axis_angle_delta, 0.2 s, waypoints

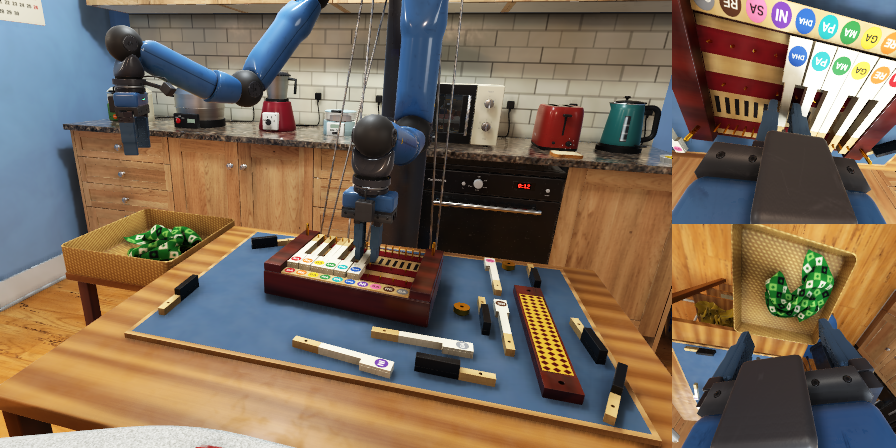R 622 -159 227, 0 0 -100, -50 -87 0, 94. L 364 373 79, 0 0 -100, 53 -85 0, 19. Base. Camera 886 913 401, -60 -73 -33, -78 63 3

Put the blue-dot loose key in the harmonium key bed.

right position: 0.0 0.0 0.0
left position: 0.0 0.0 0.0; gripper: 2.6
base: 0.0 0.0 0.0
